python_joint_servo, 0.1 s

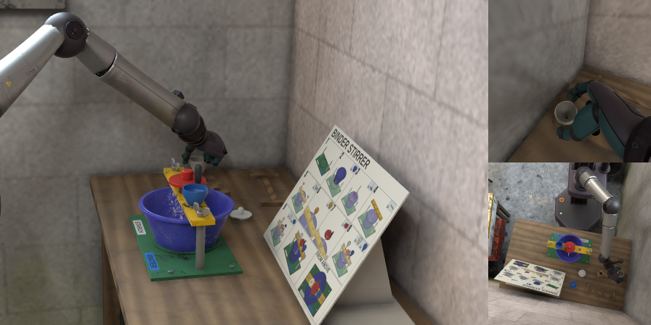R joints -30 63 -25 70 100 35 -48, 710 307 62, -7 60 -80, 99 10 -1, 65, tips 15 7 124, 24 86 125, 7 87 126, -10 40 66, -21 39 60. Torso joints 657. Base. Camera -10 -1604 746, 39 87 -32, 92 -39 4
arm.servo_j([-0.529, 1.104, -0.444, 1.218, 1.750, 0.609, -0.844])
arm.gripper.move(0.065)
arm.move_thumb(0.015, 0.007, 0.124)
arm.move_index(0.024, 0.086, 0.125)
arm.move_middle(0.007, 0.087, 0.126)
arm.move_ring(-0.010, 0.040, 0.066)
arm.move_little(-0.021, 0.039, 0.060)
torso.move(0.657)
base.move(0.000, 0.000, 0.000)

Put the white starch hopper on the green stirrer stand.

arm.servo_j([-0.528, 1.111, -0.439, 1.215, 1.760, 0.602, -0.856])
